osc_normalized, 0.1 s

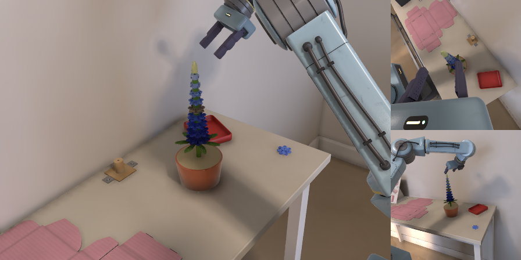R 616 -160 340, 33 69 -64, 91 -42 1, 57. Camera 64 521 665, 56 -64 -53, -77 -64 -4

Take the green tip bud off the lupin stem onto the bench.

[-0.024, 0.025, -0.059, 0.002, -0.003, -0.001, 0.18]
